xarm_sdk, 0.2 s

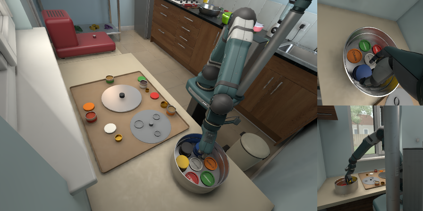R 419 325 61, -26 -15 -95, 78 56 -30, 40, tips 15 10 124, 15 84 125, 6 45 62. Base. Camera 815 434 626, -46 -53 -71, -83 54 14
arm.set_servo_cartesian([418.9, 325.5, 61.0, -162.7, -1.8, 125.0])
arm.set_gripper_position(353)
arm.move_thumb(14.6, 9.5, 124.4)
arm.move_index(14.9, 84.0, 125.4)
arm.move_middle(6.3, 44.7, 62.3)
base.move(0.0, 0.0, 0.0)

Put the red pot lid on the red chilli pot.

arm.set_servo_cartesian([425.1, 328.8, 83.0, -162.7, -1.9, 125.0])
arm.move_thumb(14.8, 10.1, 124.4)
arm.move_index(15.0, 83.4, 125.4)
arm.move_middle(6.3, 44.3, 65.3)
base.move(-0.1, 0.0, 0.0)
